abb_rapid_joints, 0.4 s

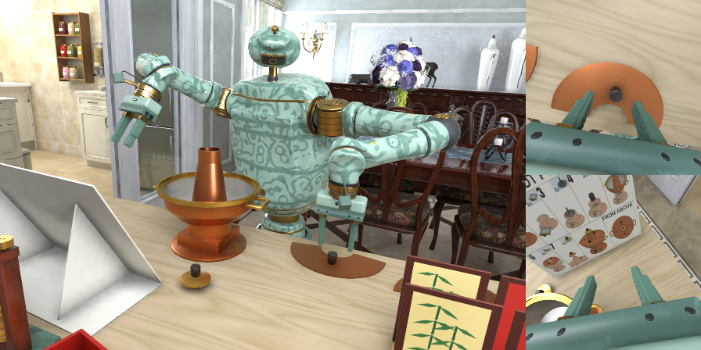R joints 129 20 -104 92 -125 87 -132, 634 -65 1042, 57 1 -82, 1 -100 0, 55. L joints 87 94 -84 123 114 -96 77, 374 437 843, 1 -1 -100, 32 -95 1, 60. Torso joints 224. Base. Camera 1098 810 1234, -73 -62 -28, -66 75 5
T_ROB_R: MoveAbsJ [128.7,20.2,-103.8,91.6,-125.1,86.7,-131.7], vmax, fine, tool0;
T_ROB_R: g_MoveTo 55.2;
T_ROB_L: MoveAbsJ [86.8,93.6,-84.2,123.0,114.3,-95.7,77.5], vmax, fine, tool0;
T_ROB_L: g_MoveTo 60.2;
Set_torso [223.8];
Set_base [0.0,0.0,0.0];

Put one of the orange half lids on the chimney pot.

T_ROB_R: MoveAbsJ [128.7,20.2,-103.8,91.5,-125.1,86.7,-131.7], vmax, fine, tool0;
T_ROB_L: MoveAbsJ [85.8,92.9,-84.8,122.5,112.8,-94.2,77.2], vmax, fine, tool0;
T_ROB_L: g_MoveTo 54.2;
Set_base [0.1,0.1,0.0];
